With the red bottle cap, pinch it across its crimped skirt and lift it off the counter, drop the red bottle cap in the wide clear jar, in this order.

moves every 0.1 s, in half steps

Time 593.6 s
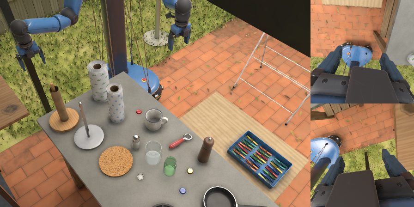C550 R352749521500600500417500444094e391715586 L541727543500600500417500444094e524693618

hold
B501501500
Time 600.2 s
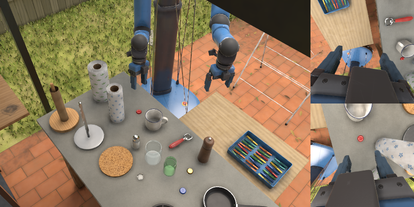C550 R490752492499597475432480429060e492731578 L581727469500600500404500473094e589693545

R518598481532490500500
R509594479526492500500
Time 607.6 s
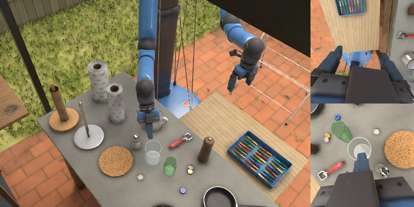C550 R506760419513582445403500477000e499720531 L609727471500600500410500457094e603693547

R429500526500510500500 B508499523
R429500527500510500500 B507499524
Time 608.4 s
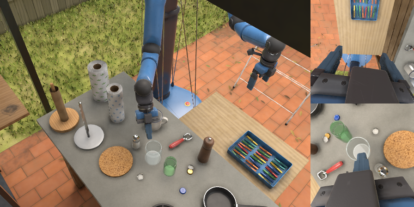C550 R505760419514582445403501477000e505725530 L630728476500600500416500445094e615693551

R437498526500510502500 B507499521
R439500523500510502500 B506499519
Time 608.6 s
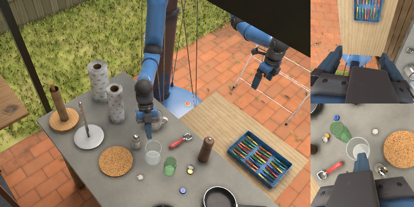C550 R504760419513582445402500478000e507726530 L637728478500600500419500442094e617693552

R443500521500508500500 B506500518
R446500521500506500500 B506500518
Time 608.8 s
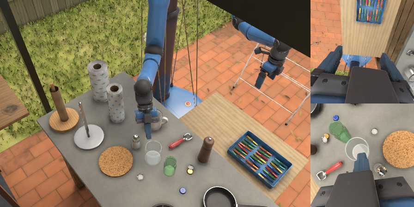C550 R504760419513582445403500478000e509726529 L641727480500600500420500439094e620693553

R452500520500506500500 B505499516
R457498516500506500500 B504499514
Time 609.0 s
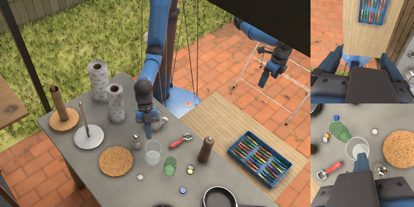C550 R504760419513582445403500478000e510727529 L644727481500600500422500438094e622693554

R459500514500506500500 B504500513
R465500513500506500500 B504500512
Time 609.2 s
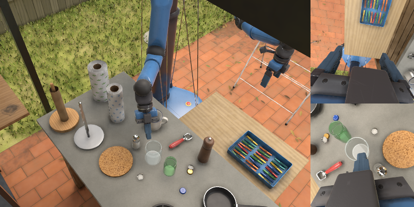C550 R504760419513582445403501478000e511727529 L647728482500600500423500436094e623693555

R471498513 B503499509
R478498510500504500500 B502500507
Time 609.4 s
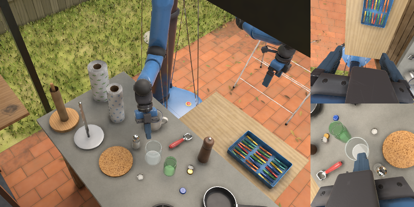C550 R503760419513582445402500478000e512728529 L649728483500600500424500435094e624693555

R483500507 B502500506
R488500505 B501500504
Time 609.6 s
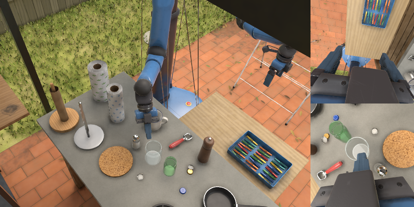C550 R504760419513582445402501478000e513728529 L651727484500600500425500434094e625693556

hold
R497500501
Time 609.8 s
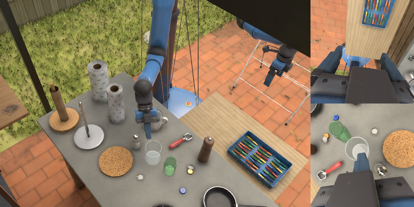C550 R504760419513582445402501478000e513728529 L651728484500600500425500434094e625693556

hold
hold
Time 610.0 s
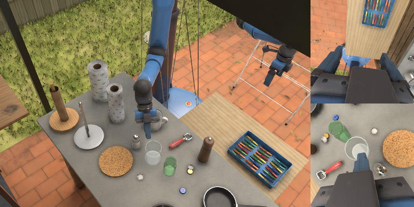C550 R503760420513582445402501478000e513728529 L651727484500600500425500434094e625693556

hold
R512488495500500500540
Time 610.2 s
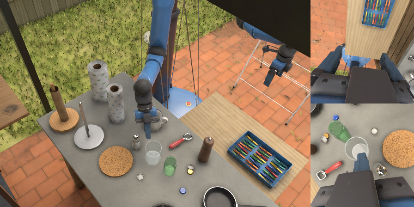C550 R504760420513582445402501478000e513728529 L651727484500600500425500434094e625693556

R526474489504502499540
R543462482511506497540
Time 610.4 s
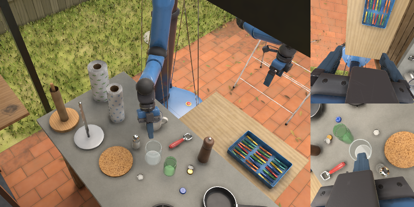C550 R507756418513584447402502479000e513727527 L651727484500600500425500434094e625693556

R559456479520510496540
R567456475527512494540
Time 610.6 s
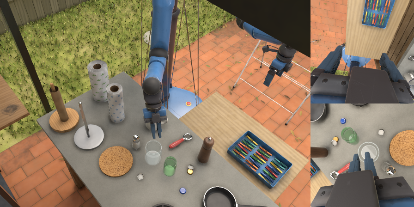C550 R513752416512586451402504482015e515725521 L651727484500600500425500434094e625693556

R569462476529514494540
R566468477530516497527
